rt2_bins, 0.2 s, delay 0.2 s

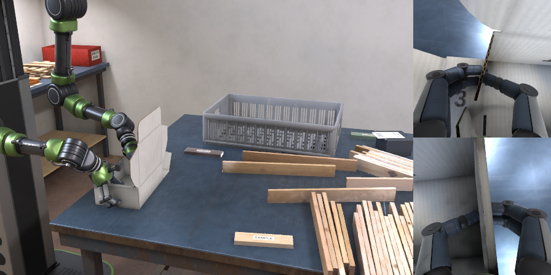R 488 -121 12, 50 3 -86, 12 -99 3, 9, tips 0 -11 127, 12 15 128, -12 16 127. L 490 119 21, 69 8 -72, 13 -99 2, 0, tips 0 6 127, 12 -7 129, -12 -10 131. Base. Camera 1251 -1221 717, -36 87 -34, 93 38 -1

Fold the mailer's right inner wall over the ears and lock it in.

0 128 128 122 130 116 127 254 128 128 128 128 128 128 128 128 128 128 128 128 128 128 128 255 128 128 128 128 128 128 128 128 128 128 128 128
